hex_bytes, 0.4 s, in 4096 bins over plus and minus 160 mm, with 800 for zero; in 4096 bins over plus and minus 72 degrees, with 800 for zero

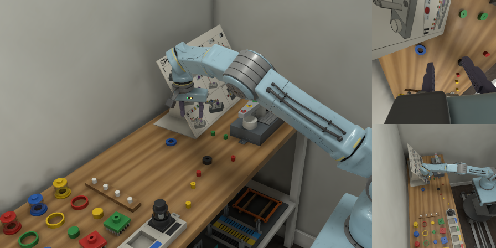R -35 686 1168, 0 100 1, 98 0 -22, 50. Base. Camera 807, -2 53 85, 100 4 0

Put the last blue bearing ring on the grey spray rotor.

74E4FAACB8027FC73E4DE800800800
